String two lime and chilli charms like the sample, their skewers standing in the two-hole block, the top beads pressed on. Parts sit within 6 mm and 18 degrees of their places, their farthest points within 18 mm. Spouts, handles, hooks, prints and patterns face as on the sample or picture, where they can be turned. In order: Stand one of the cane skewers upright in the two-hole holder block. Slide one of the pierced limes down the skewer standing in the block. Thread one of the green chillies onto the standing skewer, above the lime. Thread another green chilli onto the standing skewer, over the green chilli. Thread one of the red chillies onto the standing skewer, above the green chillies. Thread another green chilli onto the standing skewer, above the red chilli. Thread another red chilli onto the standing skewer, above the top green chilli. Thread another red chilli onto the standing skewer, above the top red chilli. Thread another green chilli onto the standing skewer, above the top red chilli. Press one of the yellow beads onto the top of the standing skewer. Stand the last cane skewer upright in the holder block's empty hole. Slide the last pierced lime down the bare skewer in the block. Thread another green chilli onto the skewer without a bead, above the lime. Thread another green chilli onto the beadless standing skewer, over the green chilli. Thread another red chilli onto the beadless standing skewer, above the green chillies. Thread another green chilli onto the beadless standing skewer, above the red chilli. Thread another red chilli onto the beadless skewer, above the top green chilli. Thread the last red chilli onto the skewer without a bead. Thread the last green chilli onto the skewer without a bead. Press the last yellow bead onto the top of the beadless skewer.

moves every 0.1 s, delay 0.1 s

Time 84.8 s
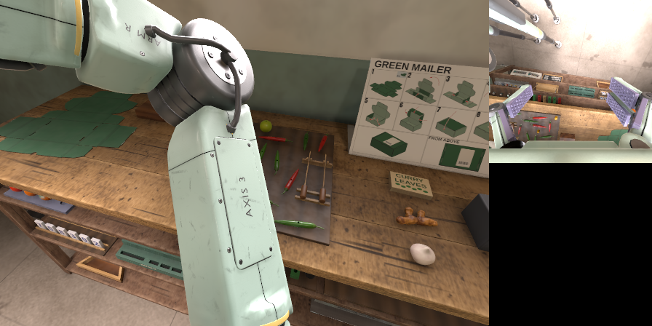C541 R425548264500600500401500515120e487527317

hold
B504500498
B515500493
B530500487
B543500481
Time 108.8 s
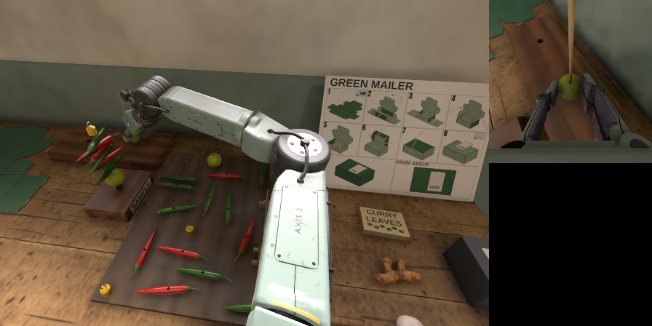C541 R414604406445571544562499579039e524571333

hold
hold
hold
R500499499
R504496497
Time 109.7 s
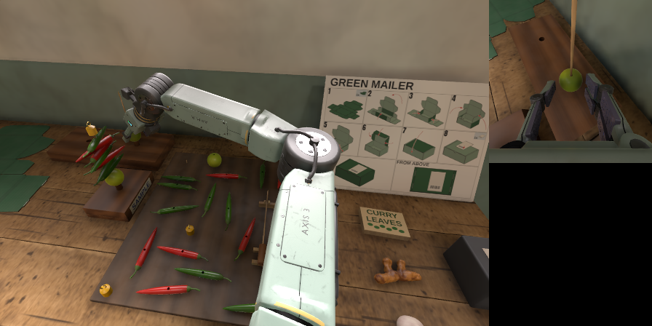C541 R418600403446572544562499579052e529569331

R541485483494509495500
R545493486491514492500
R547499489489517491469
R549502490488518490500
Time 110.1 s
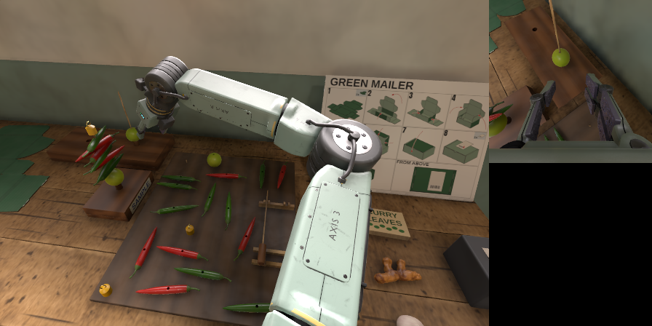C541 R435594396456578545572500570052e540561325

R550503490488518491500
R549503490488518492500
R549502490487518493500
R550502490486519493500
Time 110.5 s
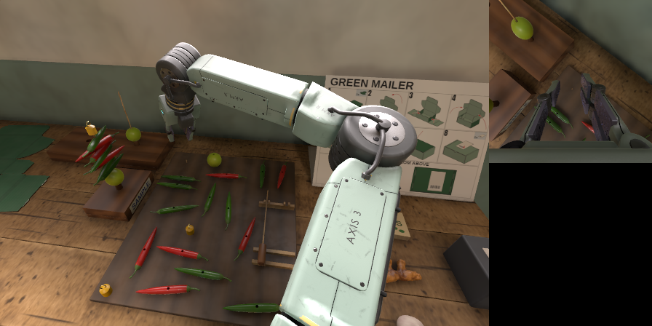C541 R456595391478589539588500548032e545553320

R550502490486519494500
R549502490486518496500
R550502489485519497500
R548504489485519498500
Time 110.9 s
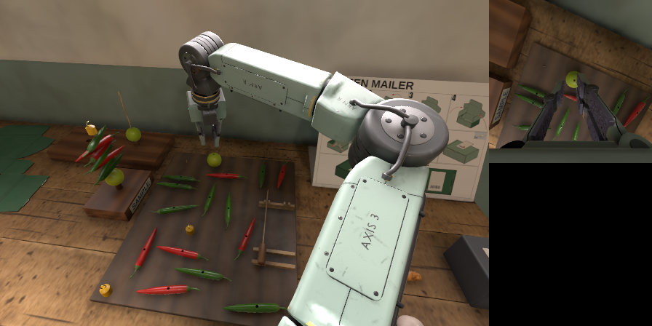C541 R478595387494597524597501522021e550548315

R547507489485518498500
R544513490488515499500
R541518490490512499500
R535522491494506500500
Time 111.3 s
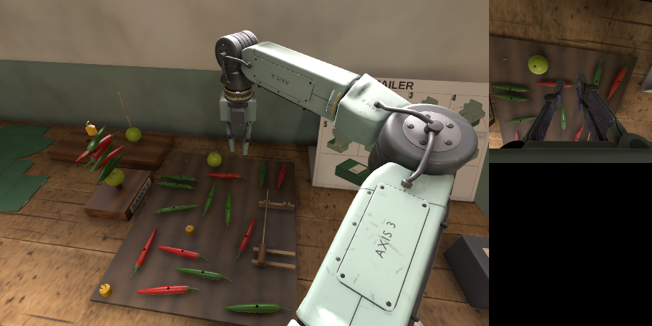C541 R498599382500600505600501496021e556549310

R531525492
R522520495
R512513497
R505507498
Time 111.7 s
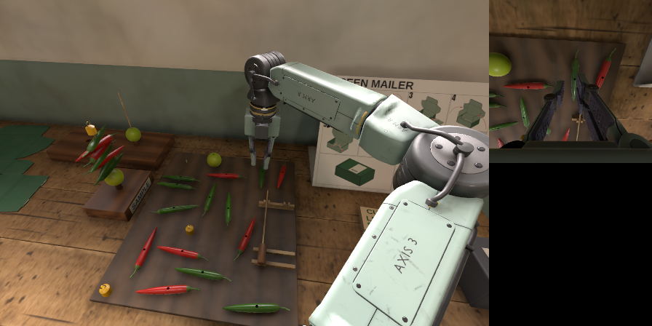C541 R511608379499600500600501491021e564553305

hold
R500500500
hold
R500501500
R500504500500502499500
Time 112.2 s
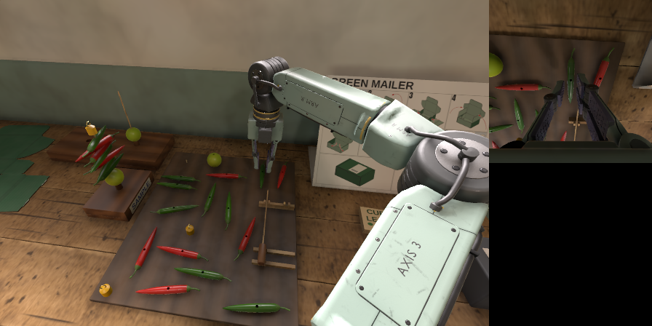C541 R512610378500600499600500491021e565554305

R501508500501503499500
R500512501
R500515500
R500514500
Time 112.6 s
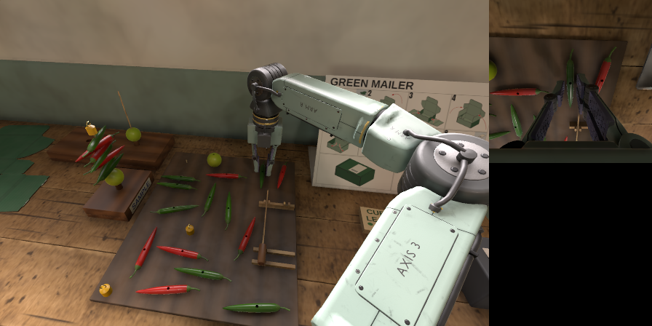C541 R512614378501600500599499488021e565555305

R500509500
R500504500
hold
hold
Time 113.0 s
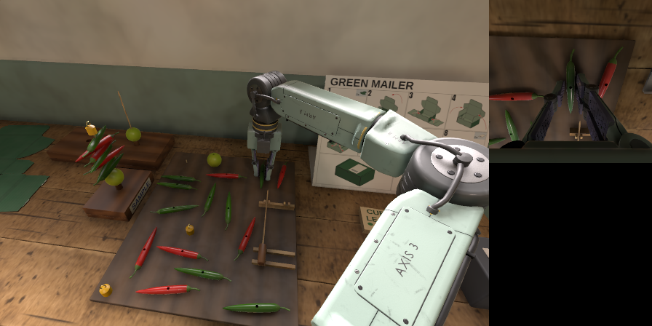C541 R512617378501600500599499488021e566557305

R500500500500500500488
hold
hold
hold
hold
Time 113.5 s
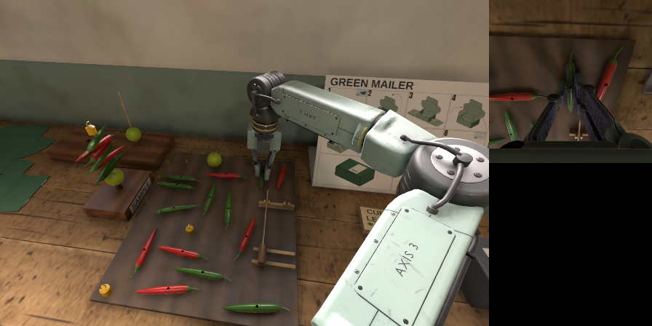C541 R512617378501600500599499488013e566557305

hold
R500500500500500500497
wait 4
R500493500
R500485500
R500472500e497491500
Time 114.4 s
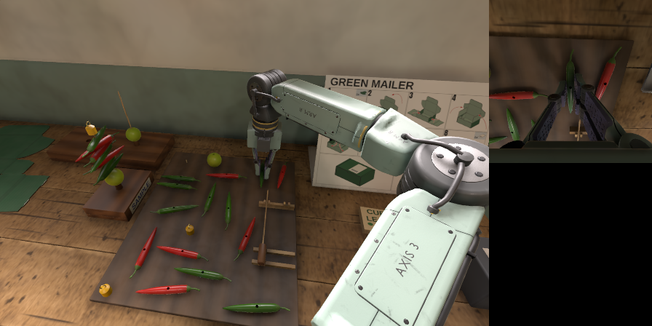C541 R512615378500600500599500488012e565557305

R500462501500498500500
R499461503500491500500
R498465504499483500500
R497468506499475500500
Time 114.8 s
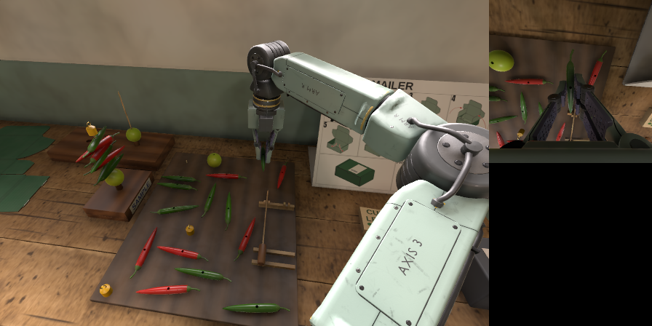C541 R512600379500600501600500497012e563552305

R497468507500469500500
R497469507500466500500
R497470508500466500500
R496468509500466500500
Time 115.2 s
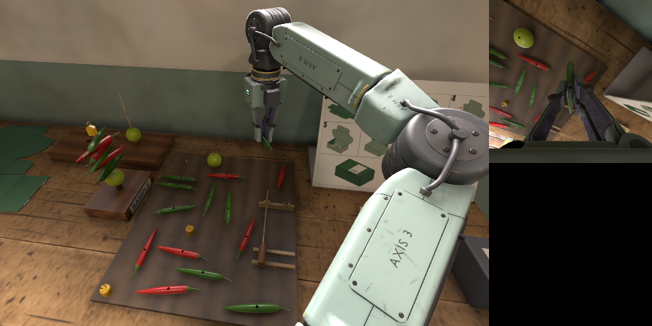C541 R511586382500600500590500543012e559548308

R496469508500467500500
R496469508500467500500
R496469508500466500500
R496469508500466499500
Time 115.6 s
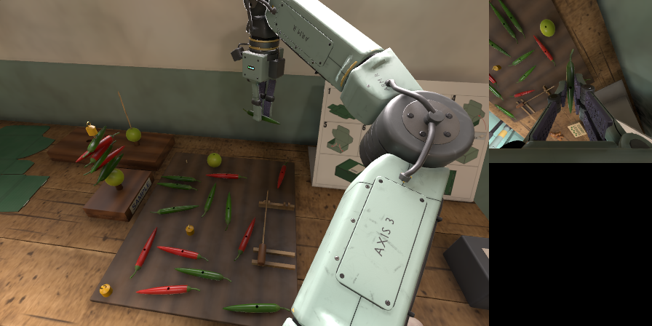C541 R509572386500600500558501581012e551544312

R497471508500467499500
R498477506501474500500
R498484504501482500500
R499492502500491500500
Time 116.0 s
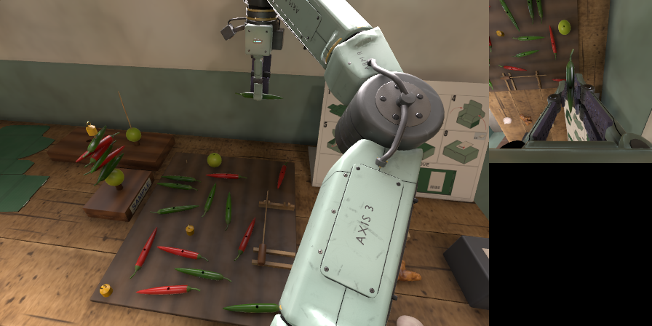C541 R508561388500600500519500598012e543540315

hold
hold
R500500500
hold
B500502500
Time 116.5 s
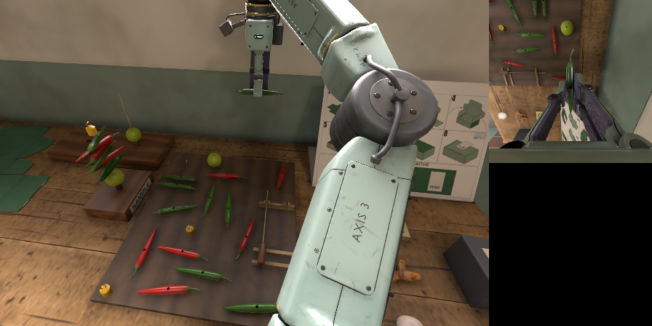C541 R508559389500600500514500599012e541539316

B500507500
B500512500
B500517500
B500522500
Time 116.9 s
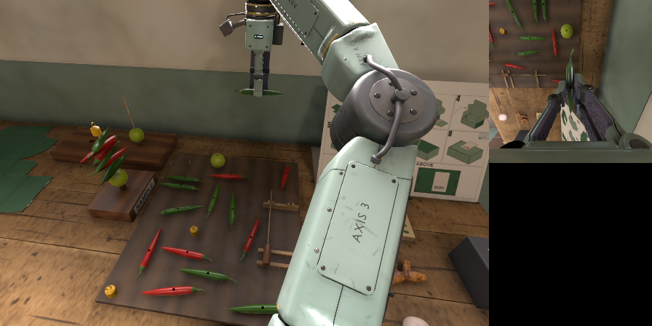C541 R508559389500600500514500599012e542539315

R500500500 B501526500
B501530500
B501533500
B501536500
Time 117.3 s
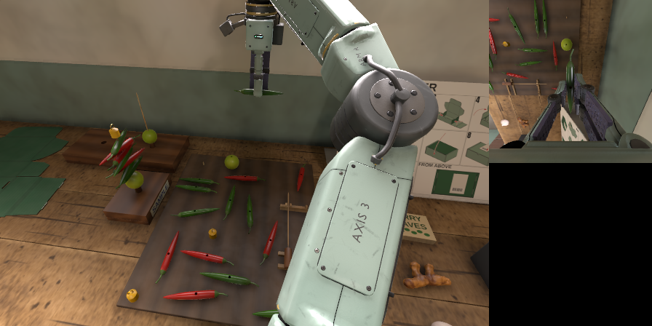C541 R508559389500600500514500599012e543539315

B501538500
B501540500
B501541501
B501542501
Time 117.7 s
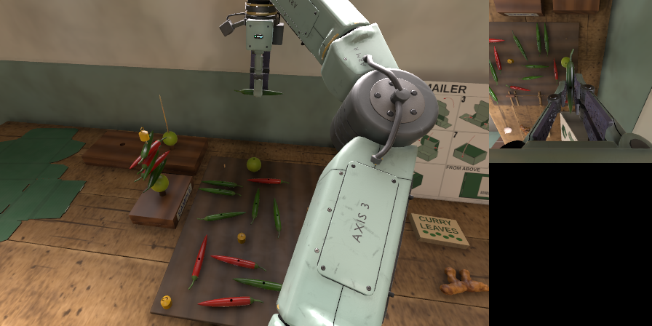C541 R508559389500600500514500599012e543539315

B501542500
B501542500
B501541500
B501539500
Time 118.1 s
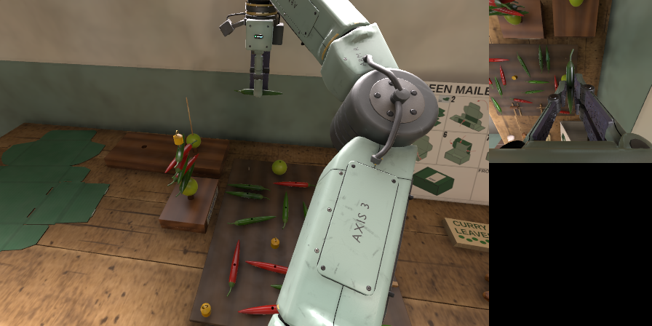C541 R508559389500600500514500599012e543539315

B501537500
B500535500
B500533500
B501529500
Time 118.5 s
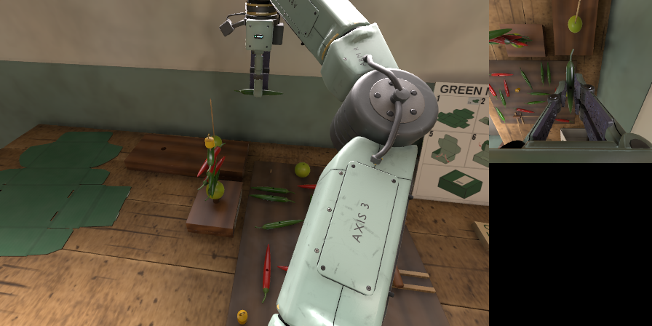C541 R508559389500600500514500599012e543539315

B501525500
B501520500
B500515500
B500510500
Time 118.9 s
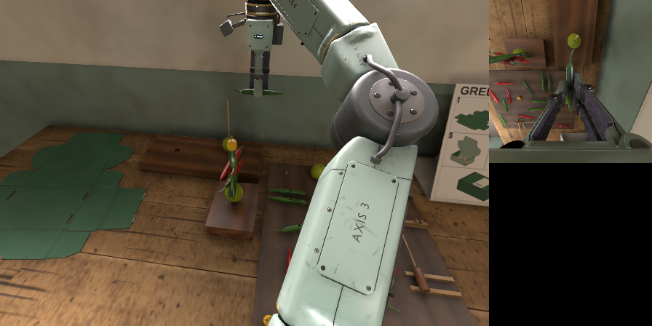C541 R508559389500600500514500599012e542539315

B500506500
hold
hold
hold
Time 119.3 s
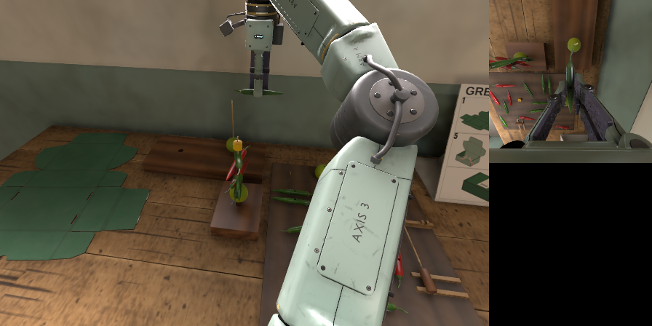C541 R508559389500600500514500599012e541539315

R497500502
R492500505
R485502509
R479503513
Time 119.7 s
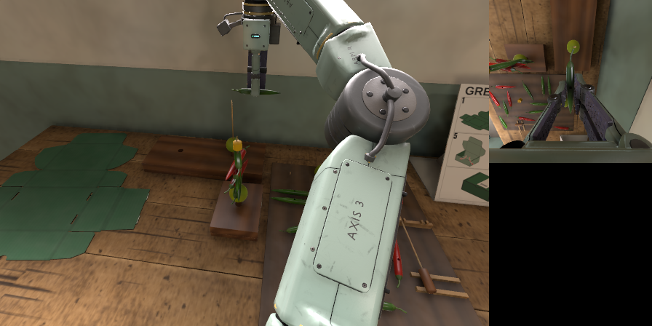C541 R506559390500600500514500599012e539539316

R476506515
R477507514
R484506510
R490504506
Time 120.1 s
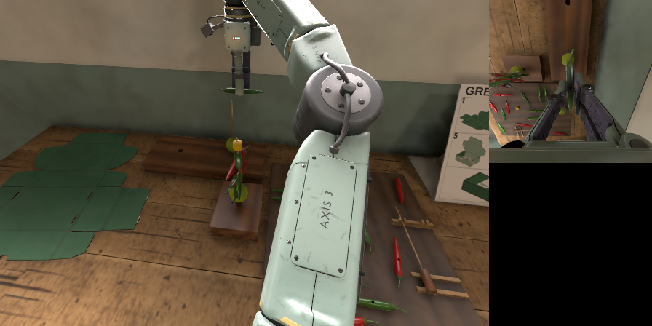C541 R496562396500600499514501599012e529540321

R496502502
hold
R500500500
hold
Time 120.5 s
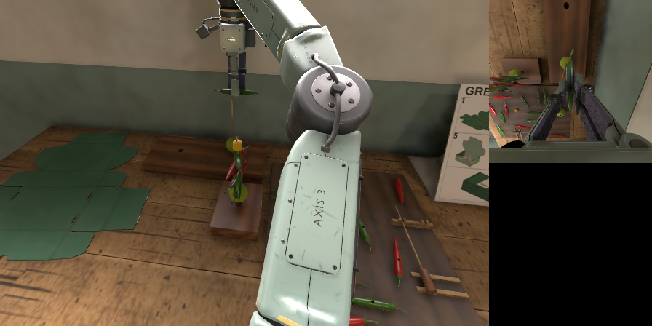C541 R494563397500600500514500599012e527541323

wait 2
R497500496
R494501492501500501500
R494502492
R496503494
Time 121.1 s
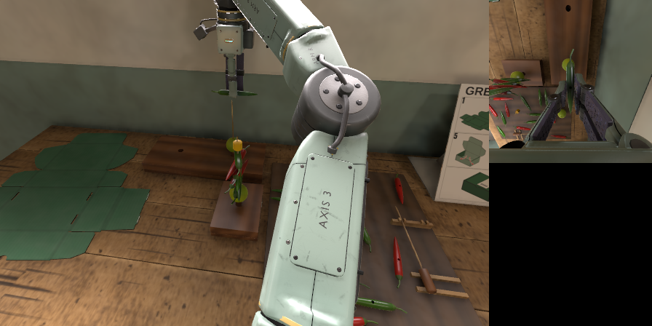C541 R492563395499600501514499599012e529541322

R498504497
R499504499
R500505500
R500507500
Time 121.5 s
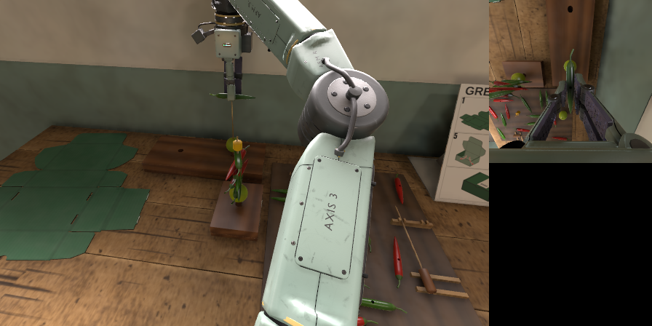C541 R492565394499600501514499599012e531541321

R500509500
R500512500
R500517500
R500522501
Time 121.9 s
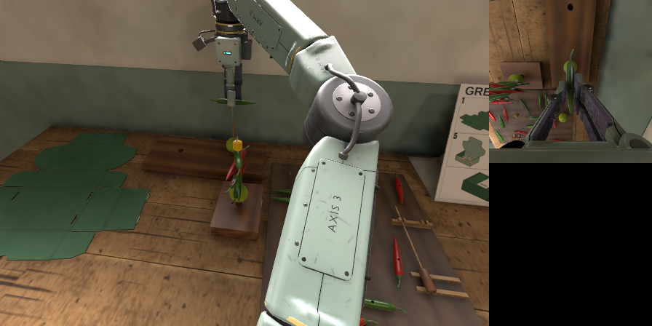C541 R492569394499600501514499599012e533543322

R500527501
R500530500
R500530500
R500529500
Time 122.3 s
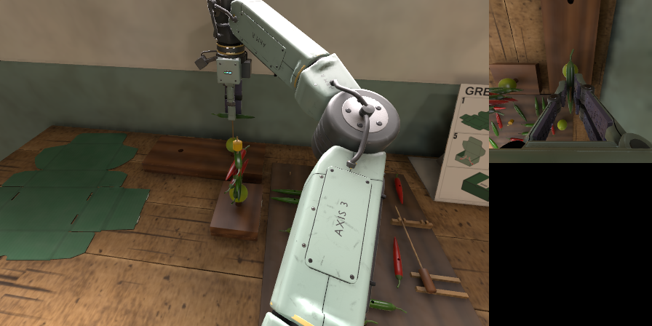C541 R491580394499600501514499599012e538548322

R501524501
R501519501
R500513500
R500508500
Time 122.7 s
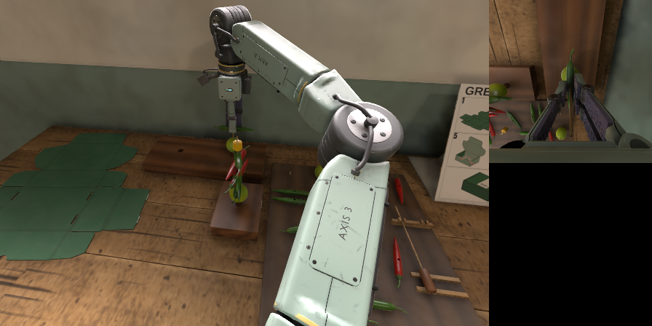C541 R492589394499600501514499599012e541553322

R500504500
R500502500
hold
hold
R500501500500500500509
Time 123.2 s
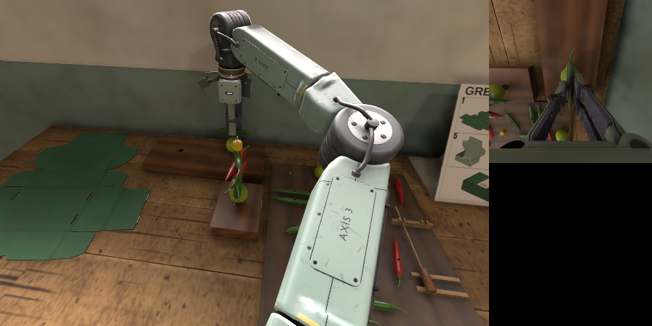C541 R492591394499600501514499599012e542554322

hold
hold
hold
R500498500
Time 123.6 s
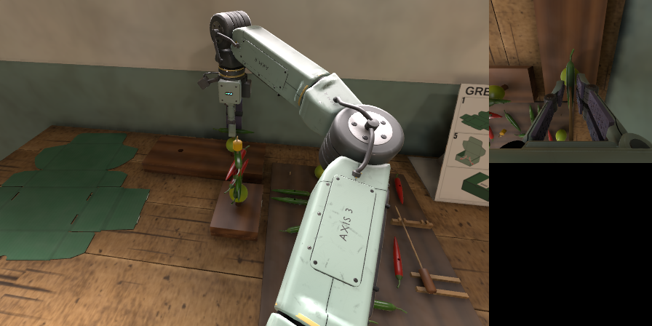C541 R492591394499600501514499599021e542554322

R500494500
R503488499
R515484498
R529483495
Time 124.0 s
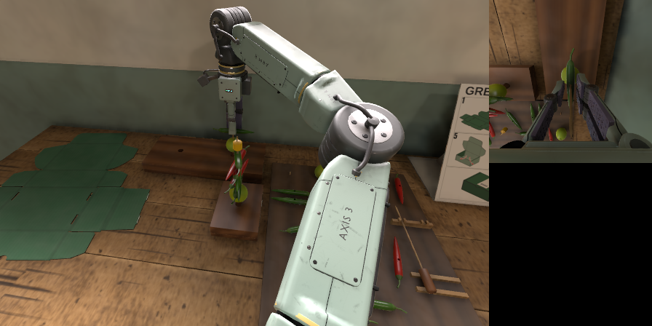C541 R492588394499600501514499599021e541553322

R541489484
R547498473
R546507464
R542513458499500500500
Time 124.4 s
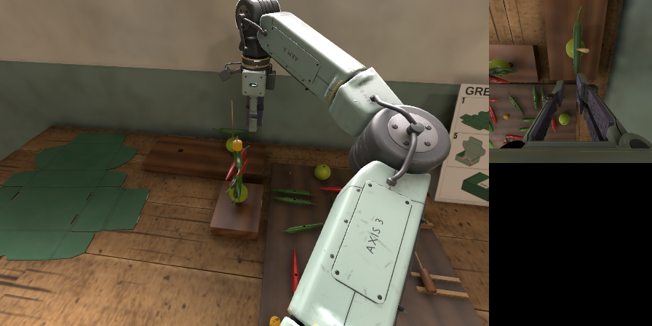C541 R508584387499600501514499599021e553551314

R538516456e541502457
R537519457e537495451
R531525464
R524532472
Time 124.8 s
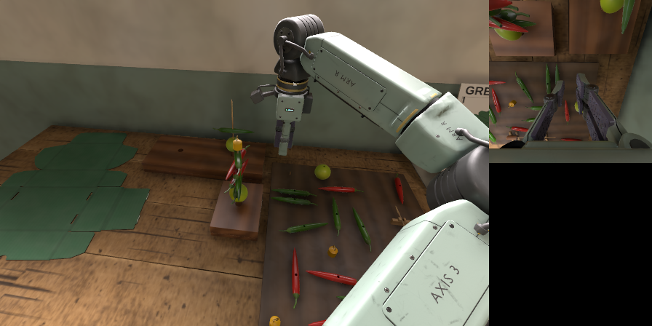C541 R526590369499600501514499599021e573552294

R516537482
R509536490499500499500
R503527496
R500518499
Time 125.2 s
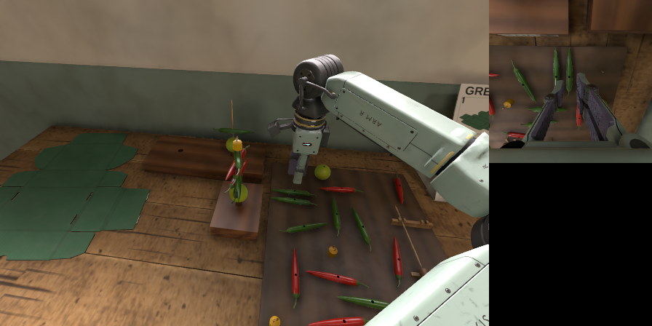C541 R533605360500600501514499599021e581559284

R500508500
hold
R500500500
hold
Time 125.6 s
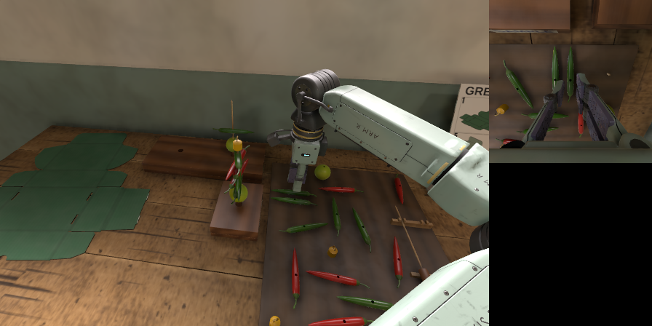C541 R533610360500600500514500599021e581561284

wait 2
R500504500500500501496
R500508500
R500511500
R500511500
R500509500
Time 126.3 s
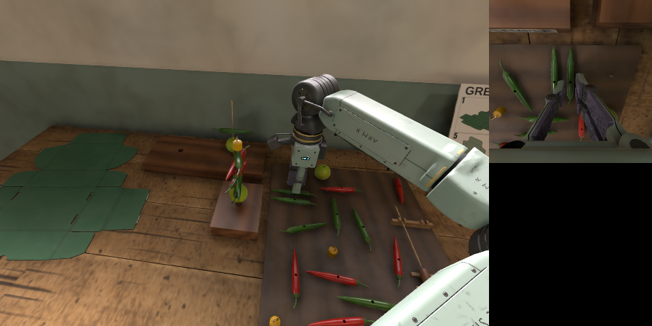C541 R533613360499600500514500599017e582563284

R500508500
R500507500
R500505500
R500503500
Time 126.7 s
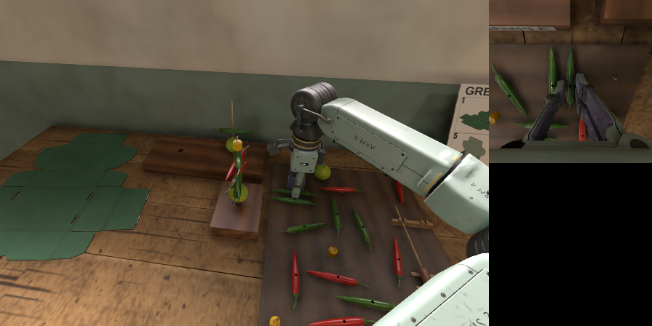C541 R533617360499600500514500599017e582565284

hold
hold
R500500500500500500492
hold
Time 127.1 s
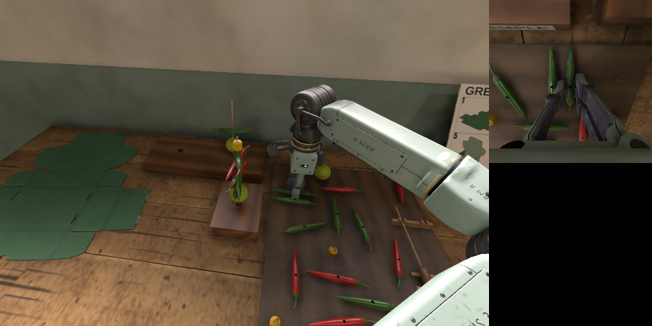C541 R534618360499600500514500599017e582565284

hold
hold
hold
hold
R500494500
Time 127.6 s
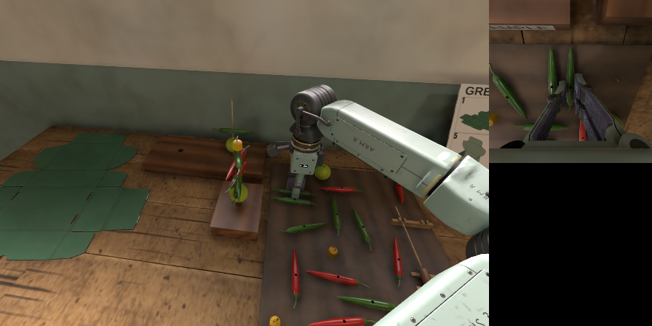C541 R534618360499600500514500599012e582565284

R500486500
R499474501
R497463503
R490454510499498500500
